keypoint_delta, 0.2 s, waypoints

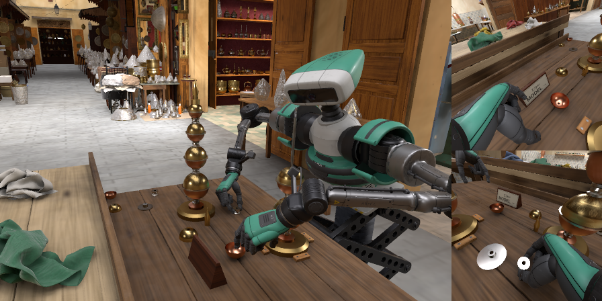R 46 561 1133, 34 87 -37, -74 0 -67, 12, tips 15 26 124, 15 62 125, 6 44 72, -10 40 64, -21 39 57. L 83 466 748, -3 91 41, 100 0 8, 50, tips 15 -2 125, 15 -91 126, 7 -44 74, -10 -40 66, -21 -39 59. Base. Camera 578, 1 29 96, 100 -2 0

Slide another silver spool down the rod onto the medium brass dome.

R500499500492500491509500507t501512497i502489497m500500497r500500497l501500498 L500500500496499500505499501t500500500i500500500m500500500r500500500l500500500 B500500500
